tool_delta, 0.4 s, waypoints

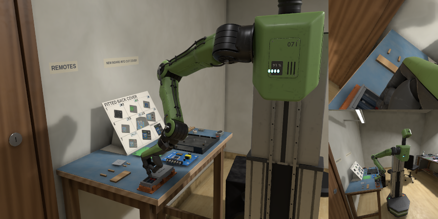R -69 487 1003, -3 100 2, -87 -3 48, 0, tips 21 44 80, 17 47 124, 6 43 75, -10 40 66. Base. Camera 534, -1 22 98, 100 3 0

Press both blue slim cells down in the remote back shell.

R500500507500500500500t500500500i500501501m500500500r500499500
